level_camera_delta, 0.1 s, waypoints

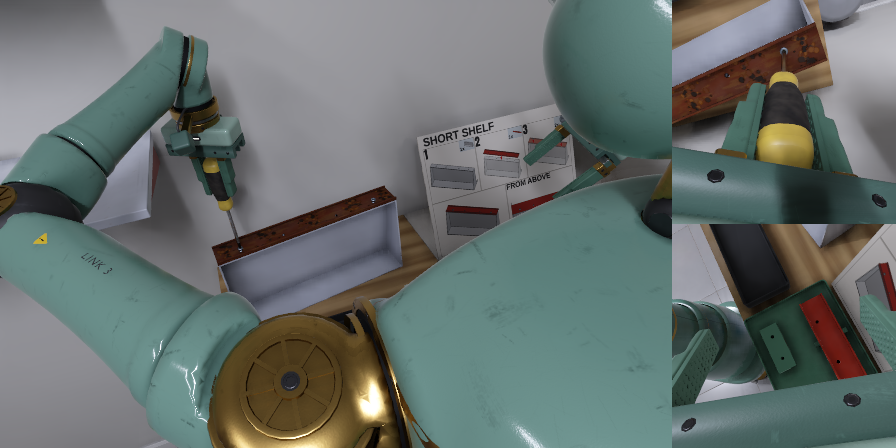R 348 423 584, -66 75 -4, -5 0 100, 110. L -225 380 546, 0 100 0, -98 0 19, 29. Base. Camera 1568, -5 66 75, 100 7 0

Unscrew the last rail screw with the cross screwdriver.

R500500500501500501500 L498496500501585499471 B500500500
